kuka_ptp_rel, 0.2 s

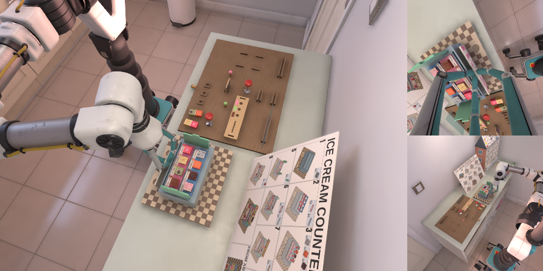R joints 96 85 -85 110 -91 88 79, 463 -407 940, 16 2 -99, -57 82 -8, 1, tips 0 -7 199, 8 4 200, -5 2 199. Torso joints 299. Base. Camera 695 -618 1615, -22 43 -88, 92 39 -4

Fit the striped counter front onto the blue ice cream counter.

PTP_REL {A1 -0.10, A2 -0.01, A3 -0.03, A4 -0.13, A5 -0.04, A6 -0.13, A7 -0.12}
GRIP(0.0)
